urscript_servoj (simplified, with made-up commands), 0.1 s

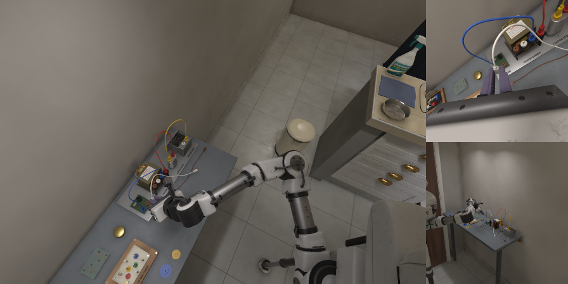R joints 66 106 -83 118 66 -69 90, 810 -53 173, 70 -10 -71, -38 -90 -24, 10. Torso joints 607. Base. Camera 575 115 960, 15 -53 -84, -92 -38 7
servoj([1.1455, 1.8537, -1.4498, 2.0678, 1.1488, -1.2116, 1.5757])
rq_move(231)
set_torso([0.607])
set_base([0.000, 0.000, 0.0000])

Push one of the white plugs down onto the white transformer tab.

servoj([1.2405, 1.8307, -1.5249, 2.1030, 0.9290, -1.0501, 1.4369])
rq_move(255)
set_base([0.000, 0.000, 0.0001])
